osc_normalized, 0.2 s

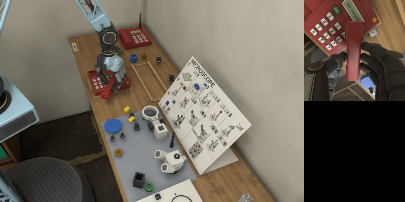R 559 -49 96, 0 0 -100, 47 -88 0, 29, tips 0 -29 176, 30 23 178, 0 24 178, -30 24 177. Base. Camera 21 -802 933, 51 46 -72, 70 -71 5

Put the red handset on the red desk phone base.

[0.060, 0.125, 0.014, 0.001, -0.003, 0.433, 0.81, 0.000, 0.000, 0.000, 0.000, 0.000, 0.000, 0.000, 0.000, 0.000, 0.000, 0.000, 0.000, 0.000, 0.000, 0.000]
